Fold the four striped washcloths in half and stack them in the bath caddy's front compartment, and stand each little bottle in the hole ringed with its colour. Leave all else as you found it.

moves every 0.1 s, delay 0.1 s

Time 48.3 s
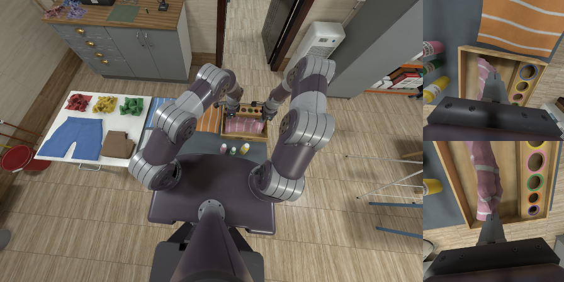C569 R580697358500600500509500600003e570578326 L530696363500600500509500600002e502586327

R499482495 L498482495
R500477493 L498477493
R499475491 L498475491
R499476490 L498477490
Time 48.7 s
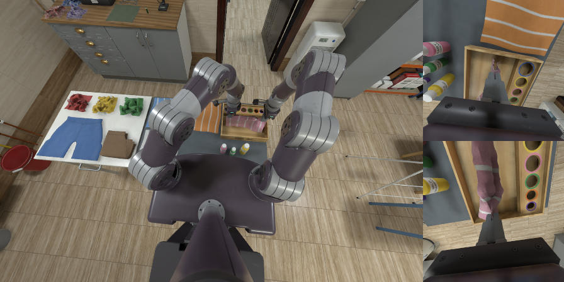C569 R581690356500600500509500600003e570572323 L530690361500600500509500600002e501580325

R499480489 L498480489
R498484488 L498484488
R498488486 L497489486
R498492483 L497492482
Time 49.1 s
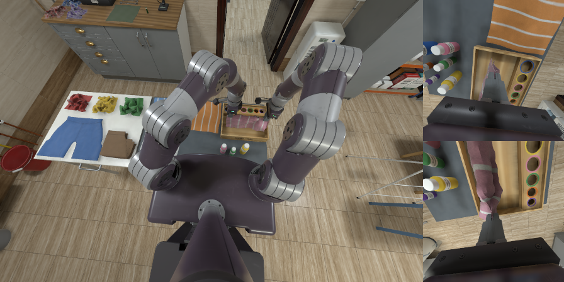C569 R580680351500600501509499600003e569564318 L530680356500600500509500600002e500572321

R497494478 L497493478
R497494475 L497494476
R497494475 L497495474
R497495476 L497495475
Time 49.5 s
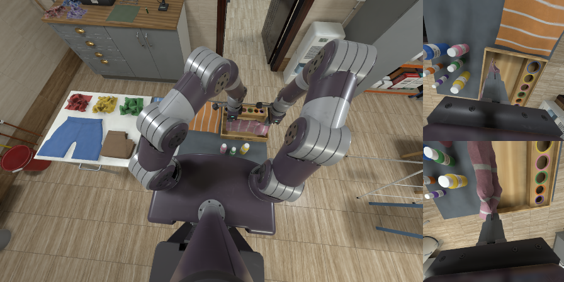C569 R580678342500600501509499600003e569559313 L529678346500600500509500600002e499566316

R497497478 L497497478
R497499481 L498499482
R497502485 L498503486
R498506488 L498507488
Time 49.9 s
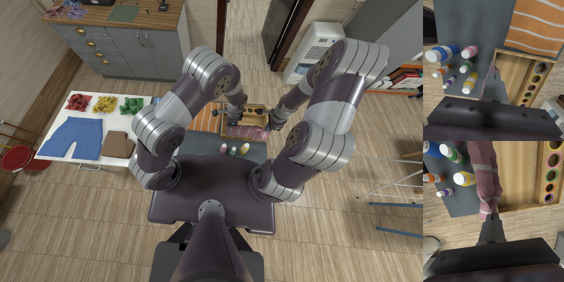C569 R579677333500600500509500600003e569556308 L528677338500600500509500600002e500562311

R498511489 L498511489
R498514490 L498514489
R498515491 L498515490
R498514492 L498514492500500499500
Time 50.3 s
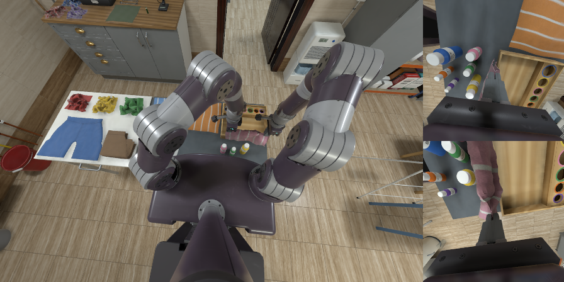C569 R578682329500600500509500600003e570558310 L528682334499600500509500600002e502564310

R499510494 L499510494
R499506496 L498507496
hold
R499500499 L499500499
